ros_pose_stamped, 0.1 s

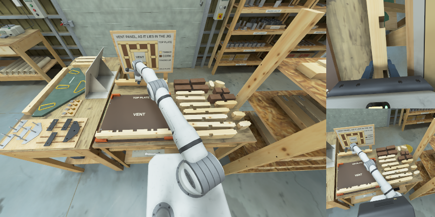R 838 345 72, 35 16 -92, 94 -3 35, 37. Base. Head -2 52. Camera 1 148 717, 61 -2 -79, -4 -100 0
pose: {position: {x: 0.8384, y: 0.3451, z: 0.0720}, orientation: {x: 0.691, y: 0.695, z: 0.186, w: 0.068}}
gripper: {position: 0.0372}
base: {forward: 0.0000, left: 0.0000, turn_left: 0.000}
head: {pan: -0.037, tilt: 0.907}

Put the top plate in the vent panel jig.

pose: {position: {x: 0.8306, y: 0.3435, z: 0.1305}, orientation: {x: 0.698, y: 0.689, z: 0.185, w: 0.069}}
gripper: {position: 0.0263}
base: {forward: -0.0001, left: 0.0000, turn_left: 0.000}
head: {pan: -0.036, tilt: 0.905}
